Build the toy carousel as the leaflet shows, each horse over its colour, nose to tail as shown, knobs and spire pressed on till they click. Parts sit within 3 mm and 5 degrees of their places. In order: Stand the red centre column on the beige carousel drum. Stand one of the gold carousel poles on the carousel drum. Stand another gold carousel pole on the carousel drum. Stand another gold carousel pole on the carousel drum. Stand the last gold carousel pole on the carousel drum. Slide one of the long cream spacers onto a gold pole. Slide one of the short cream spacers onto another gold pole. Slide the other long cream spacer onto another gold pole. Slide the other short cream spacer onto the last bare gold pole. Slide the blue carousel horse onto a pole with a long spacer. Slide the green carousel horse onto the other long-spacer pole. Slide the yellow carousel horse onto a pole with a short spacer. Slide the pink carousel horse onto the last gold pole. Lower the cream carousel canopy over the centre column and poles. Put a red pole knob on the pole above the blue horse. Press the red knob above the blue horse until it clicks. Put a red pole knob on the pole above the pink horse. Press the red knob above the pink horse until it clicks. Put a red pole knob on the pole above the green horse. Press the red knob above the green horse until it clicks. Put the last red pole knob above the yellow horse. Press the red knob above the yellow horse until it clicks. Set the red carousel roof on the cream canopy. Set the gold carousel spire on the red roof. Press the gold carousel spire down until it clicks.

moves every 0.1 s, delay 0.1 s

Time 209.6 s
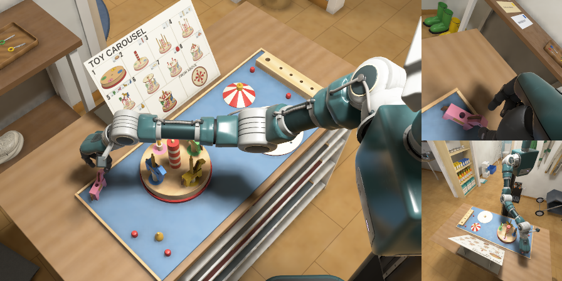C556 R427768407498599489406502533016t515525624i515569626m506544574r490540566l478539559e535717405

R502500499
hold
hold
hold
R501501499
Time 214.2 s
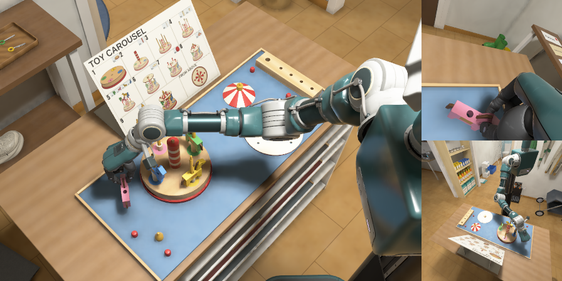C556 R447766396502600490403500475003t515533624i516558626m507545563r490542556l478542551e550722416

R523499486499481500500
R523501486499481500500
R523501486500481500500
R523502486500481499500
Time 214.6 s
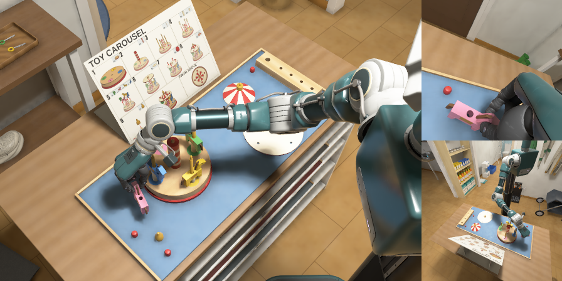C556 R458766390505599491416499445003t515533624i516558626m507545563r490543556l478542551e556722422

R522503486499481499500
R522504487499481500500
R523504486500481500500
R523504486500481500500
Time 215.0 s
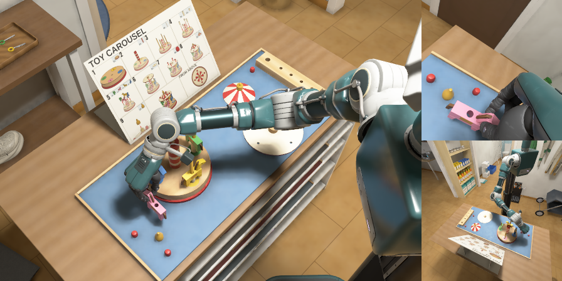C556 R466768385507599492433499426003t515533624i516558626m507545563r490543556l478542551e558721424

R522505486500481500500
R522506487500481499500
R522506486500481499500
R522507486499481500500
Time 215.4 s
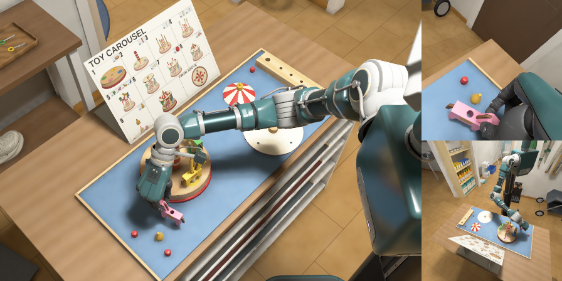C556 R476770380508600495456499410003t515533624i516558626m507545563r490543556l478542551e559721425

R522507486499481500500
R520506488500483499500
R516505489500486499500
R512504492500490500500
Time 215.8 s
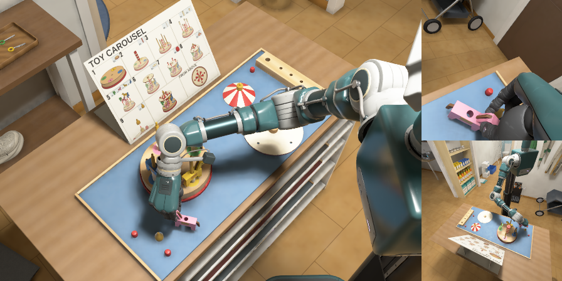C556 R484773375509600497482499402003t515533624i516558626m507545563r490543556l478542551e559721425

R509502495500494500500
R505500497500497500500
hold
hold
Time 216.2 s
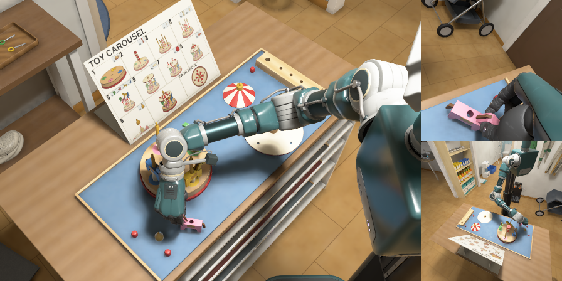C556 R487774373509600497490498401003t515533624i516558626m507545563r490543556l478542551e559721425

hold
R500501499501500498500
R499503498502500496500
R498503497502501496500
R499503498502501497500
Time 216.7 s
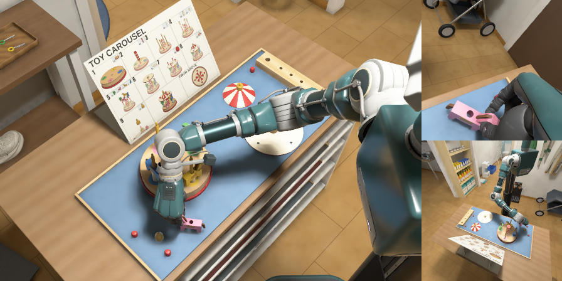C556 R487775373512599499490500400003t515533624i516558626m507545563r490543556l478542551e557721424

R500503499
R501503499
R501502499
R501501499
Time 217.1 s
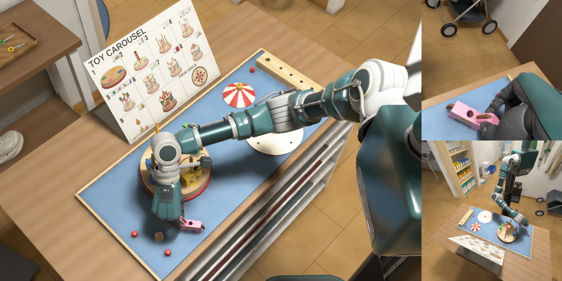C556 R486776372515599500489502401003t515533624i516558626m507545563r490543556l478542551e555721422

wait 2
Rt500504499i501495499
Rt500499500i500499500
Ri500501500
Rt500499500i500502500
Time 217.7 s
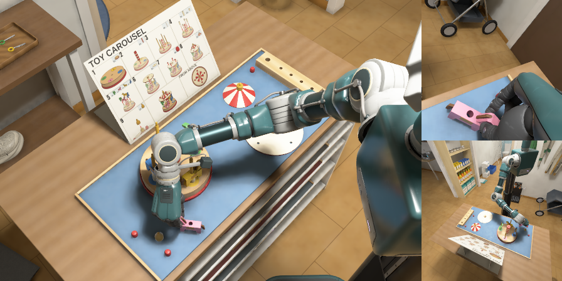C556 R486777372515599500489502401005t515532624i516559626m507545563r490543556l478542551e555721422

Rt500498500
Rt500497500i499503500
Rt500492500i499509499m500498503r500498504l501498502
Rt500491500i499511499m500499503l500499503
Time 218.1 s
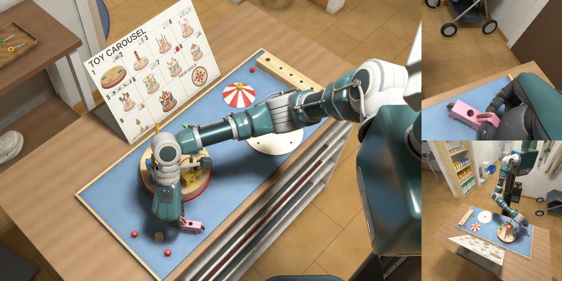C556 R486777372515599500489502401009t515529624i515562626m507545563r490543556l478542551e555721422

Rt500495500m500499507r500498507l501498505
Rt500498500m500500505r500500504l500499504
Rm499500506r500500503
Rm500499503r500500502l500500502
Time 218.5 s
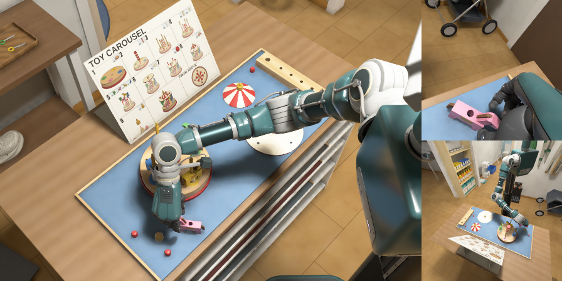C556 R486777372515599500489502401020t515522624i515572625m507544570r490541563l478540556e555721422

R501493499m500500502r500500502
R501480499500501500500m500500502r500500502l500500502
R501476499500506500500
R503483500500512500500r500499501
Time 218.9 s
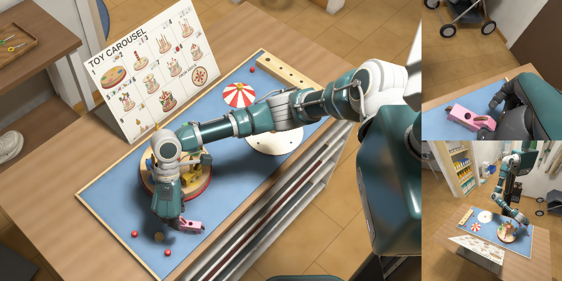C556 R486771372515599500488502401020t515522624i515572625m506543573r490541565l478540559e556721423

R504492500500516500500l501499501
R504495499500518500500
R503497499500519500500
R503498500500519500500
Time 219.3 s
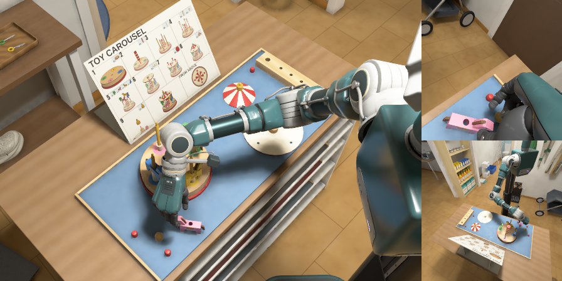C556 R487768372515599496464502407020t515522624i515572625m506543574r490540566l479539560e562721426

R504499500500519500500
R504499500500519500500
R504499499500518501500
R504499499500518501500e520507494
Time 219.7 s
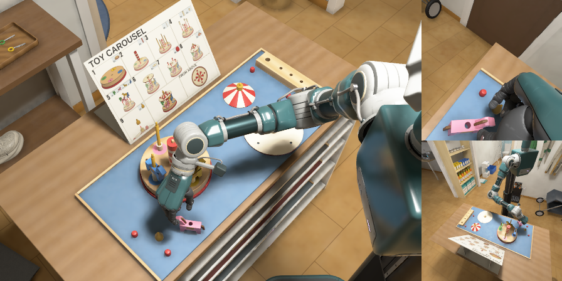C556 R488768373514599492439502421020t515522624i515572625m506543574r490540566l479539560e570723427

R504500499499519500500
R504500499499519500500
R504500499500518500500
R504499499501518500500
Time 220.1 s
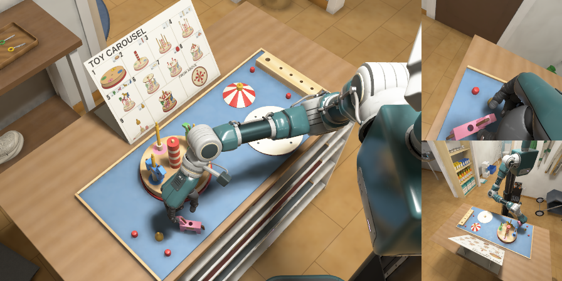C556 R490768373511599487417502444020t515522624i515572625m506543574r490540566l479539560e580727423

R504500499501518500500
R504500499500519501500
R504500499500519501500
R504500498500518500500
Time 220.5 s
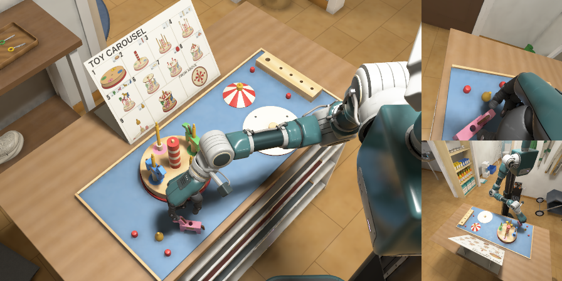C556 R491768373507599484406502466020t515522624i515572625m506543574r490540566l479539560e586730419

R503499498500518500500
R503499498501518500500
R504500499501519500500
R503500499500519501500
